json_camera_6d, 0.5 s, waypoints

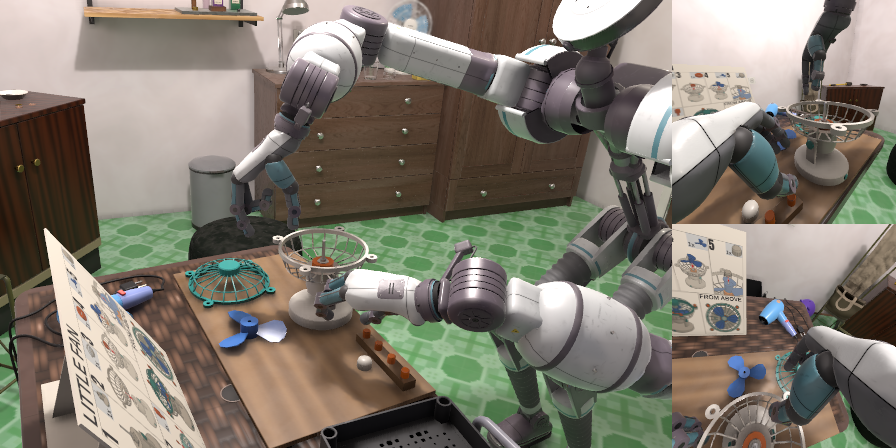R -121 -1 1039, 19 95 25, -98 15 16, 40, tips 21 17 153, 22 99 155, 8 54 92. L 21 152 989, -36 46 81, 92 31 24, 48, tips 21 -22 153, 34 -91 155, 9 -90 155. Base. Camera 1338, 5 -91 -40
{"right": {"position": [-0.121, -0.001, 1.039], "rotation": [-0.117, 0.274, -0.955, -0.976, 0.148, 0.162], "gripper": 0.040, "thumb": [0.021, 0.017, 0.153], "index": [0.022, 0.099, 0.155], "middle": [0.008, 0.054, 0.092]}, "left": {"position": [0.021, 0.152, 0.989], "rotation": [0.140, -0.831, 0.538, 0.921, 0.309, 0.237], "gripper": 0.048, "thumb": [0.021, -0.022, 0.153], "index": [0.034, -0.091, 0.155], "middle": [0.009, -0.090, 0.155]}, "base": [0.000, 0.000, 0.000]}

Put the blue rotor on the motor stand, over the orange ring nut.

{"right": {"position": [-0.188, 0.069, 1.024], "rotation": [0.419, -0.030, -0.908, -0.846, 0.349, -0.402], "gripper": 0.036, "thumb": [0.021, 0.019, 0.153], "index": [0.021, 0.097, 0.155], "middle": [0.008, 0.054, 0.094]}, "left": {"position": [0.040, 0.174, 0.955], "rotation": [0.486, -0.460, 0.743, 0.852, 0.440, -0.285], "gripper": 0.044, "thumb": [0.021, -0.026, 0.154], "index": [0.034, -0.091, 0.154], "middle": [0.009, -0.091, 0.154]}, "base": [0.000, 0.000, 0.000]}
